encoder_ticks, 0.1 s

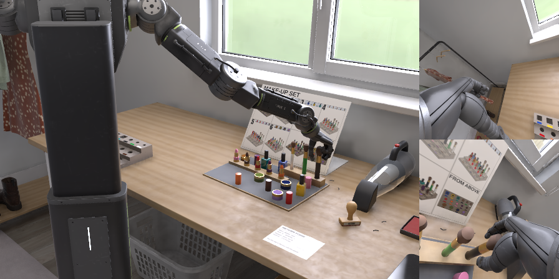R joints -31 42 52 42 52 -30 6, 69 -793 876, 0 1 -100, 21 -98 -1, 36, tips 13 15 104, 20 64 106, 5 64 105, -8 34 56, -18 33 50. L joints 130 25 -112 102 88 -68 77, 548 32 1351, 0 0 -100, -100 0 0, 81, tips 13 10 103, 18 -89 104, 3 -90 105, -11 -90 102, -24 -88 86. Torso joints 918. Base. Camera -1330 -223 1511, 92 -12 -36, -13 -99 0
1700,2525,2637,2521,2640,1707,2112,36,13,15,104,20,64,106,5,64,105,-8,34,56,-18,33,50,3531,2337,770,3208,3052,1270,2920,81,13,10,103,18,-89,104,3,-90,105,-11,-90,102,-24,-88,86,918,0,0,2048

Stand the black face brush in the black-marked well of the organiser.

1707,2528,2634,2509,2643,1711,2105,36,13,15,104,20,64,106,5,64,105,-8,33,56,-18,33,51,3531,2337,770,3207,3052,1270,2920,81,13,10,103,18,-89,104,3,-90,105,-11,-90,102,-24,-88,86,918,0,0,2048
